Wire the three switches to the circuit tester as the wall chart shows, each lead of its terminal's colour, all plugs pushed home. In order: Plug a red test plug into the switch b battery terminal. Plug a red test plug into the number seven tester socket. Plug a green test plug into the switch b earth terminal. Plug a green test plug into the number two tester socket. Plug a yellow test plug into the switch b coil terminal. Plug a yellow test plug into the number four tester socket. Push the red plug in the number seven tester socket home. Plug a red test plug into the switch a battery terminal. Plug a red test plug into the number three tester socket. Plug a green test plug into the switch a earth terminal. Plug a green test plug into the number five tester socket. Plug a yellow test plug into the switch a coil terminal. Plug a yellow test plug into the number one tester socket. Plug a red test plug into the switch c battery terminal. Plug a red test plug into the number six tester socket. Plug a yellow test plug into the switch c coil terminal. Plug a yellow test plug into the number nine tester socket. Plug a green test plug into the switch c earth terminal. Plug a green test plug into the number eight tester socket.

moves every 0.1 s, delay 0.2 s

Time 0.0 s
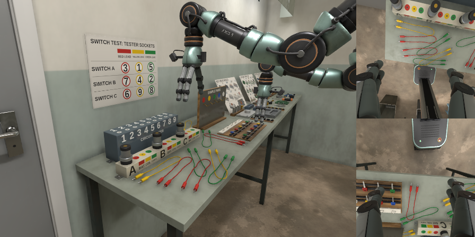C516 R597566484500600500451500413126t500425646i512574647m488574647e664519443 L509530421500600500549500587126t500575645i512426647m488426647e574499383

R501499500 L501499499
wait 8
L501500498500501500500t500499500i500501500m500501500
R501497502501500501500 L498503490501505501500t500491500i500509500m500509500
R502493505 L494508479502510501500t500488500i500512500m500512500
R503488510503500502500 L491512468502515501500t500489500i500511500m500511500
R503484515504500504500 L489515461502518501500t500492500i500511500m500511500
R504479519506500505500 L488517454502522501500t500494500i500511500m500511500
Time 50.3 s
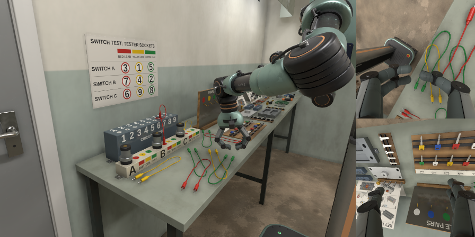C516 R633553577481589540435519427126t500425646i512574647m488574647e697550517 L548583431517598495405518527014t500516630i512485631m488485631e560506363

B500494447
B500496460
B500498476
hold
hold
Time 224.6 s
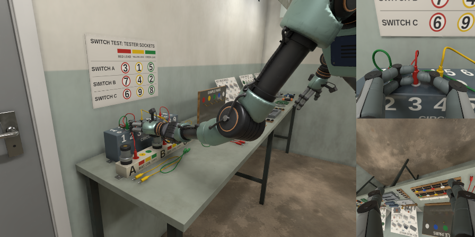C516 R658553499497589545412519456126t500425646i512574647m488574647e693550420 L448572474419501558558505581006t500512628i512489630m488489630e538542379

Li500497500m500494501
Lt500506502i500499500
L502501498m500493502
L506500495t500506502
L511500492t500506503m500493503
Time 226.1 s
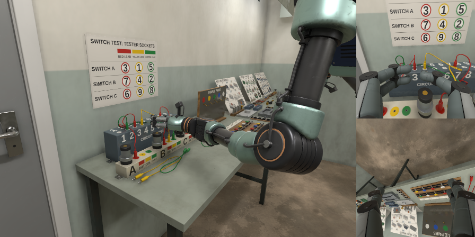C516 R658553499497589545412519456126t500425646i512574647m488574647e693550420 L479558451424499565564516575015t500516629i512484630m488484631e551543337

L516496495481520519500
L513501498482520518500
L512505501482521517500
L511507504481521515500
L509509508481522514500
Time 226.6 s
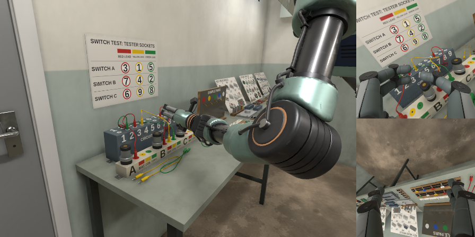C516 R657553499497589545412519456126t500425646i512574647m488574647e693550420 L491555448456505590572562531014t500516629i512484630m488485631e534528321

L508510512480523513500
L508512515480523512500
L508512515481524511500
L507512514482524512500
L507512512483524513500
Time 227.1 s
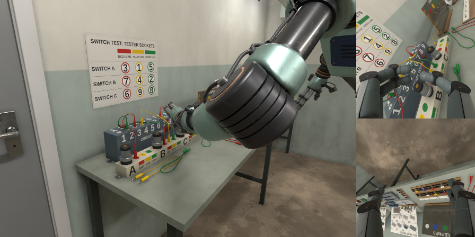C516 R657553499497589545412519456126t500425646i512574647m488574647e693550420 L496562454488529595559579483014t500516629i512484630m488485631e519519326

L508512511483524514500
L508512510483524515500
L508512510484524516500
L508511510485523516500
L509511510484523516500
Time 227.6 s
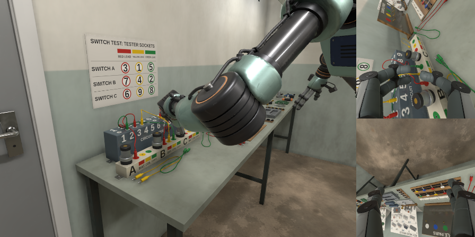C516 R657553499497589545412519456126t500425646i512574647m488574647e693550420 L501570460518560578514577437014t500516629i512484630m488485631e518527341

L509511510484524516500
L509511509484523516500
L509511509483524516500
L508511509483524516500
L508511510483524516500
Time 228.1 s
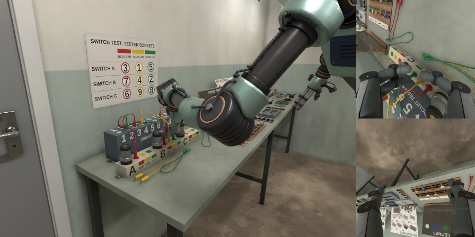C516 R657553499497589545412519456126t500425646i512574647m488574647e693550420 L505577465523585548463553424014t500516629i512484630m488485631e525537366

L508513510483523516500
L507514510483523515500
L505515510485521514500
L503516510487518512500
L500520509489514510500
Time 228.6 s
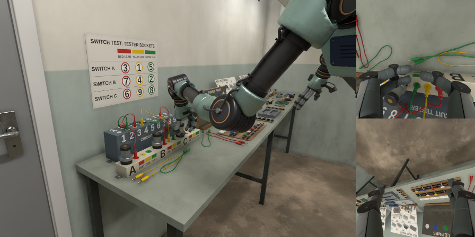C516 R658553499497589545412519456126t500425646i512574647m488574647e693550420 L508584470513598516425520437014t500516629i512484630m488485631e538538392

L497523508492510508500
L497522504496506505500
L499516501
L500508499
hold
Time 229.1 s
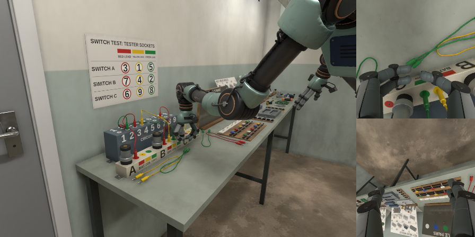C516 R658553499497589545412519456126t500425646i512574647m488574647e693550420 L507596473501600500412500452014t500516629i512484630m488485631e543536403

hold
hold
hold
L500504499
L500510498500499500500
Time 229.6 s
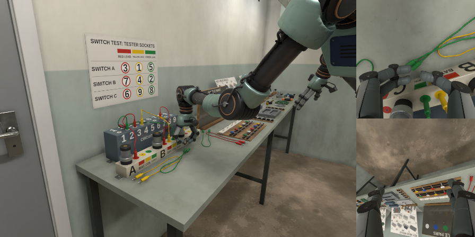C516 R658553499497589545412519456126t500425646i512574647m488574647e693550420 L507597473500600500413500451014t500516629i512484630m488485631e543536402

L500512498500498500500
L500512498
L501512499
L501512499
L500510499
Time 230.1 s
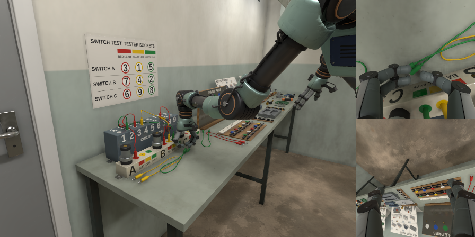C516 R658553499497589545412519456126t500425646i512574647m488574647e693550420 L507604473500600500413500450014t500516629i512484630m488485631e543535403

L501507499
L505504499
L510504500m500501500
L513504500500501500500t500498500i500502500m500502500
L513503500t500496499i500504499m500503499
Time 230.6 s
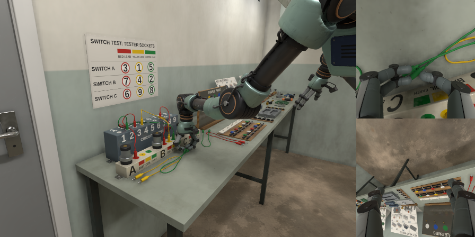C516 R658553499497589545412519456126t500425646i512574647m488574647e693550420 L509606473500600500413500450012t500515628i512485630m488486629e545536403

L514503500t500501502i500500501m500498501
L513502500499501499500t500503503m500496502
L509502499t500505504i500498501m500494504
L505501499t500504504
L503497498500500500500m500495503
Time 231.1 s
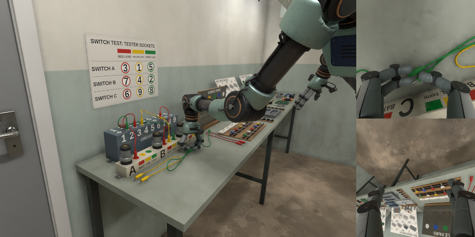C516 R658553499497589545412519456126t500425646i512574647m488574647e693550420 L514606474500600500413500451011t500515628i512486631m488487629e548537403

L502492498t500503503m500495503
L501485498m500498501
L500480499t500500499m500501499
L500486498t500499499m500502499
Lt500498499m500502499
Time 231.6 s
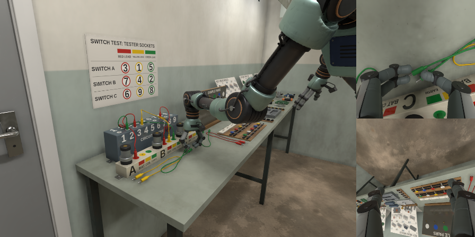C516 R658553499497589545412519456126t500425646i512574647m488574647e693550420 L514601474500600500413500451016t500518631i512485631m488483632e549538402

Lt500499499
hold
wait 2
L500490498500504500500
L500482497500510501500
L498481495500516502500
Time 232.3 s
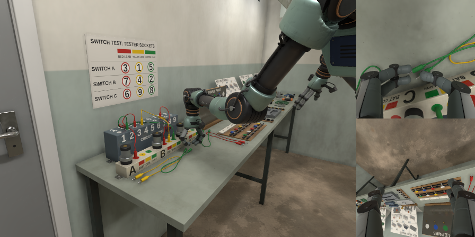C516 R658553499497589545412519456126t500425646i512574647m488574647e693550420 L514599474500600500412500452014t500516630i512485631m488485631e548538401

L498486492500522503500
L496488491500527503500
L496490490500529504500
L496492490500531504500
L496495490500531504500
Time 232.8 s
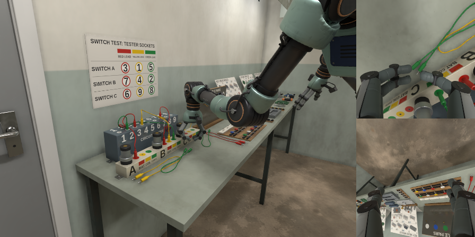C516 R658553499497589545412519456126t500425646i512574647m488574647e693550420 L512591470495600502400495494014t500516629i512485631m488485631e549540397

L496498490500529504500
L496502492500526503500
L496508494500520502500
L496514495499515502500
L498516498500509502500
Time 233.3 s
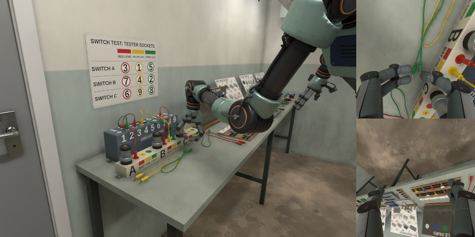C516 R658553499497589545412519456126t500425646i512574647m488574647e693550420 L510592466490599505410489542014t500516629i512485631m488485631e549543391

L499513500
L500507500500500500500
L500502499
hold
hold
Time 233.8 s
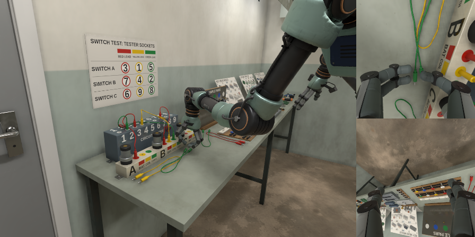C516 R658553499497589545412519456126t500425646i512574647m488574647e693550420 L509597466489599506414488549014t500516629i512485631m488485631e549543391

hold
L502503498
L504508497
L505510497500499500500
L504511497
L502513498
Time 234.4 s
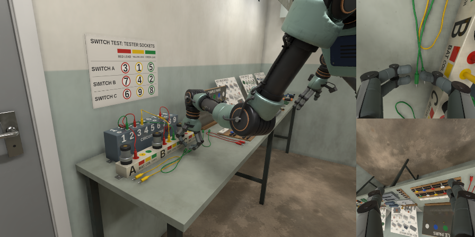C516 R658553499497589545412519456126t500425646i512574647m488574647e693550420 L510600465489599506413488548014t500516629i512485631m488485631e550544390

L499514499
L499512500
L499508500
L500504500
L500501501
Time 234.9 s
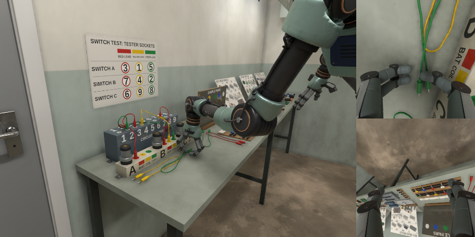C516 R658553499497589545412519456126t500425646i512574647m488574647e693550420 L510607465489599505413488548014t500516629i512485631m488485631e551544390

L501500504
L501499507
L501499508
L501499508
L501499508
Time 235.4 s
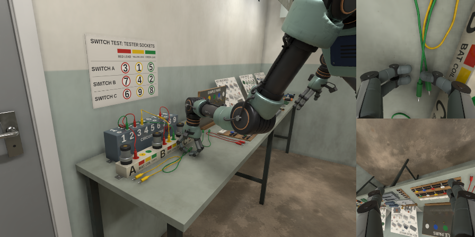C516 R658553499497589545412519456126t500425646i512574647m488574647e693550420 L510608468489599506413488548014t500516629i512485631m488485631e551543393

L501499508
L502499507
L503500506
L504499505
L503499503
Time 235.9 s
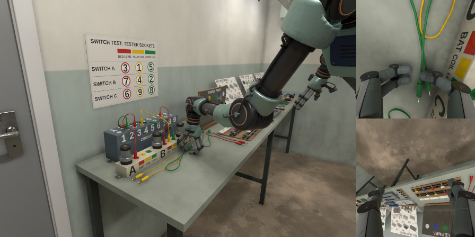C516 R658553499497589545412519456126t500425646i512574647m488574647e693550420 L511608472489599506413488548014t500516629i512485631m488485631e551541397

hold
L501499499
hold
hold
hold
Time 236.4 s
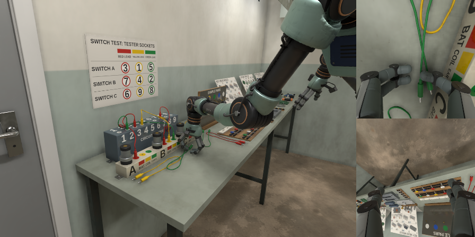C516 R658553499497589545412519456126t500425646i512574647m488574647e693550420 L512608473489599506413488548014t500516629i512485631m488485631e552541398

hold
L501497499
L501493499
L501488498
L502484498
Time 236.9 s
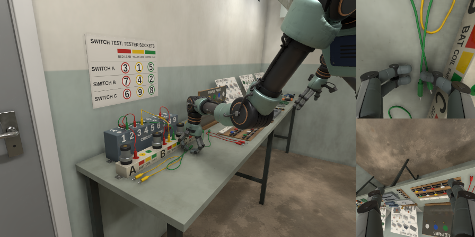C516 R658553499497589545412519456126t500425646i512574647m488574647e693550420 L512607473489599506413488548014t500516629i512485631m488485631e552541398

L502482498
L502482499
L502486499
L501490499
hold
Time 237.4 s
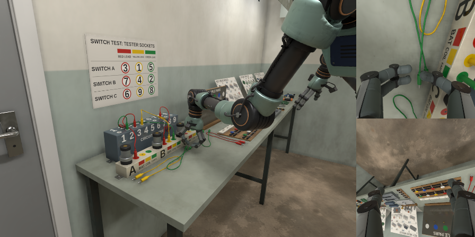C516 R658553499497589545412519456126t500425646i512574647m488574647e693550420 L513599473489599506413488548014t500516629i512485631m488485631e552542397

L500497499
hold
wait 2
L501498500500494500500
L501496500501488499500
L501494501501483498500
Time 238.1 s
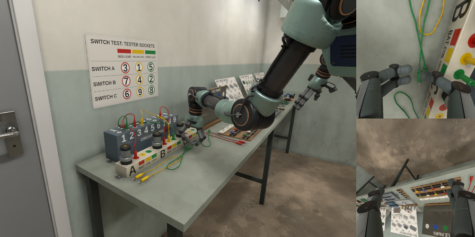C516 R658553499497589545412519456126t500425646i512574647m488574647e693550420 L513597473489599505412488545014t500516629i512485631m488485631e552542397

L500493502501479498500
L501492503501475498500
L501492503501472498500
L501492502501471497500
L501491502501470497500
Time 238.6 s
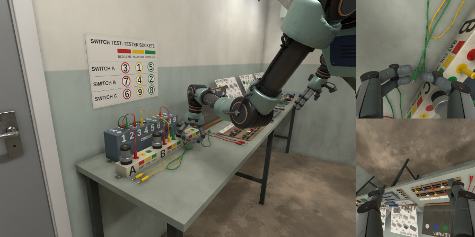C516 R658553499497589545412519456126t500425646i512574647m488574647e693550420 L513594474491600503401491506014t500516629i512485631m488485631e551540400

L501491503500470497500
L501492503500470498500
L501492503501470498500
L501493503501470498500
L500495503501470497500
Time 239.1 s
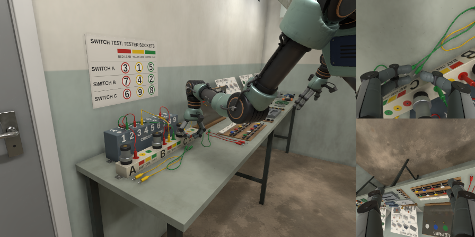C516 R658553499497589545412519456126t500425646i512574647m488574647e693550420 L514591476494600500409495458014t500516629i512485631m488485631e550538403

L499497504501471497500
L498500504500474498500
L498503504500477499500
L497510503501482499500
L497516503501488499500
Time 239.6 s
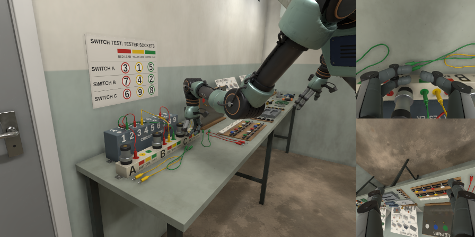C516 R658553499497589545412519456126t500425646i512574647m488574647e693550420 L513590478499600499442499418014t500516629i512485631m488485631e548535407

L498516502501493500500
L499512500
L500507499500500500500
hold
hold
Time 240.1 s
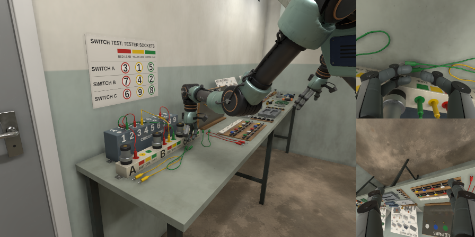C516 R658553499497589545412519456126t500425646i512574647m488574647e693550420 L512597480500600500456500410014t500516629i512485631m488485631e547534408

hold
hold
L500505499
L500511498
L500513498
L500512499
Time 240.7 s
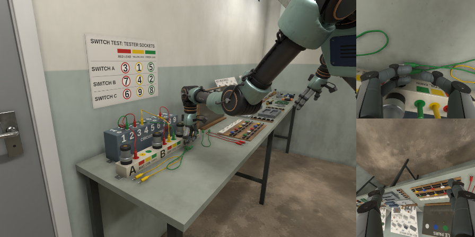C516 R658553499497589545412519456126t500425646i512574647m488574647e693550420 L512600480500600500456500410014t500516629i512485631m488485631e547533408

L500512499
L501511499
L501510499
L501507499
L504503497
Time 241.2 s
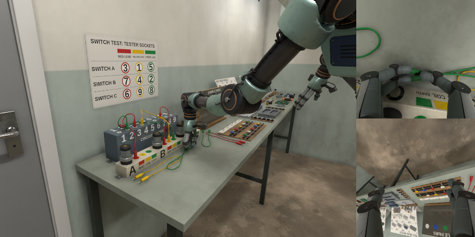C516 R658553499497589545412519456126t500425646i512574647m488574647e693550420 L512607479500600500456500410014t500516629i512485631m488485631e546533409

L509501494
L513501493
L513501493i500499500
L513500493
L512500494t500500501
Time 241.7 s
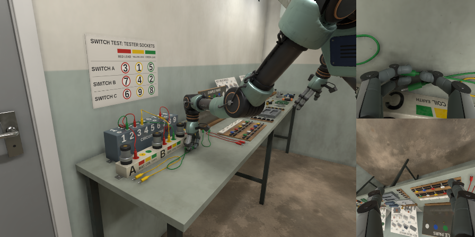C516 R658553499497589545412519456126t500425646i512574647m488574647e693550420 L516607478500600500456500410014t500516629i512485630m488485630e549536406

L508500496
hold
L501495498
L501489498
L501483499
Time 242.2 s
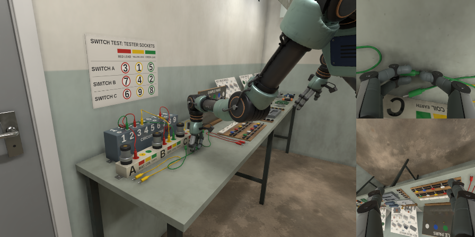C516 R658553499497589545412519456126t500425646i512574647m488574647e693550420 L519607476500600500456500410014t500516630i512485630m488485631e552538404

L500480499
L500486499
hold
hold
hold
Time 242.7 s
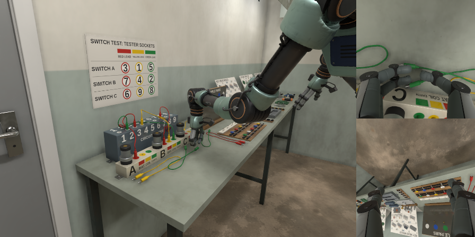C516 R658553499497589545412519456126t500425646i512574647m488574647e693550420 L519600476500600500456500410014t500516630i512485630m488485631e552538403

L501490499500504500500
L501482499500509500500
L501482500500515500500
L501487500500521500500
L501489500500526500500
L501491500500528500500
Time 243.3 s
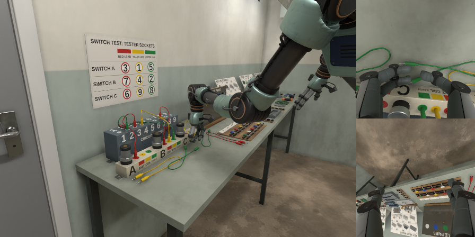C516 R658553499497589545412519456126t500425646i512574647m488574647e693550420 L519594476500600500438500422014t500516630i512485630m488485631e552538404

L502491500500530500500
L502492500500531500500
L501493500500531500500
L501494500500531500500
L501495500500532500500
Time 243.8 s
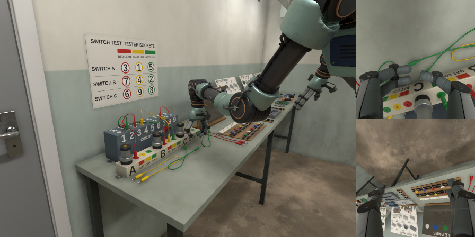C516 R658553499497589545412519456126t500425646i512574647m488574647e693550420 L520590477500600500408500460014t500516630i512485630m488485631e552538404

L501496500500532500500
L501498500500530500500
L501499501500529500500
L501502501500527500500
L500505501500524500500
